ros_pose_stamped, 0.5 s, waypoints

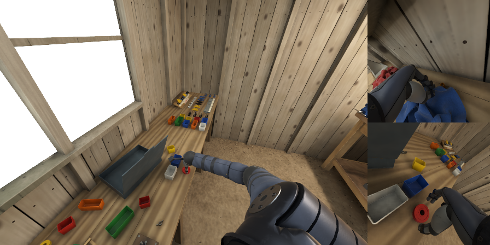R 549 -463 898, 0 0 -100, 76 -65 0, 66, tips 15 6 124, 24 87 125, 6 87 126, -10 40 65, -22 38 59. L 407 696 911, 16 10 -98, -20 -97 -14, 0, tips 15 -35 125, 24 -49 125, 6 -50 126, -10 -42 56, -22 -41 51. Base. Head -41 33. Camera 117 -58 1632, 63 -55 -55, -66 -75 0
right_pose: {position: {x: 0.5494, y: -0.4627, z: 0.8977}, orientation: {x: 0.908, y: 0.419, z: 0.001, w: 0.000}}
right_gripper: {position: 0.0660}
right_thumb: {thumb_x: 0.0150, thumb_y: 0.0063, thumb_z: 0.1243}
right_index: {index_x: 0.0237, index_y: 0.0871, index_z: 0.1252}
right_middle: {middle_x: 0.0061, middle_y: 0.0874, middle_z: 0.1255}
right_ring: {ring_x: -0.0099, ring_y: 0.0397, ring_z: 0.0655}
right_little: {little_x: -0.0216, little_y: 0.0385, little_z: 0.0592}
left_pose: {position: {x: 0.4072, y: 0.6961, z: 0.9106}, orientation: {x: -0.990, y: 0.103, z: -0.077, w: 0.061}}
left_gripper: {position: 0.0002}
left_thumb: {thumb_x: 0.0150, thumb_y: -0.0346, thumb_z: 0.1253}
left_index: {index_x: 0.0243, index_y: -0.0493, index_z: 0.1254}
left_middle: {middle_x: 0.0061, middle_y: -0.0502, middle_z: 0.1262}
left_ring: {ring_x: -0.0103, ring_y: -0.0418, ring_z: 0.0563}
left_little: {little_x: -0.0218, little_y: -0.0414, little_z: 0.0512}
base: {forward: 0.0000, left: 0.0000, turn_left: 0.000}
head: {pan: -0.721, tilt: 0.582}

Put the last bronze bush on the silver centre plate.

right_pose: {position: {x: 0.5491, y: -0.4627, z: 0.8979}, orientation: {x: 0.908, y: 0.419, z: 0.001, w: 0.000}}
right_gripper: {position: 0.0665}
right_thumb: {thumb_x: 0.0150, thumb_y: 0.0060, thumb_z: 0.1243}
right_index: {index_x: 0.0236, index_y: 0.0873, index_z: 0.1252}
right_middle: {middle_x: 0.0060, middle_y: 0.0875, middle_z: 0.1255}
right_ring: {ring_x: -0.0099, ring_y: 0.0397, ring_z: 0.0654}
right_little: {little_x: -0.0213, little_y: 0.0385, little_z: 0.0592}
left_pose: {position: {x: 0.3532, y: 0.6693, z: 0.9219}, orientation: {x: -0.990, y: 0.103, z: -0.077, w: 0.060}}
left_gripper: {position: 0.0000}
left_thumb: {thumb_x: 0.0160, thumb_y: -0.0481, thumb_z: 0.1214}
left_index: {index_x: 0.0225, index_y: -0.0438, index_z: 0.1235}
left_middle: {middle_x: 0.0055, middle_y: -0.0435, middle_z: 0.1229}
left_ring: {ring_x: -0.0102, ring_y: -0.0435, ring_z: 0.0556}
left_little: {little_x: -0.0211, little_y: -0.0408, little_z: 0.0515}
head: {pan: -0.720, tilt: 0.583}
